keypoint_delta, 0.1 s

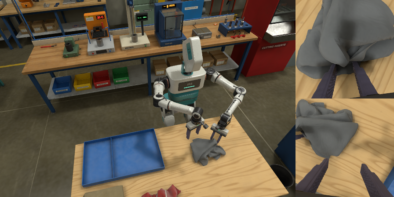R 291 1184 783, 0 100 0, -88 0 -48, 80. L 494 1368 818, -24 92 -30, -78 0 63, 40. Base. Camera 1386, -3 70 71, 100 4 0

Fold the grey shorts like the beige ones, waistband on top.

R500500500 L501503500504500497495500504
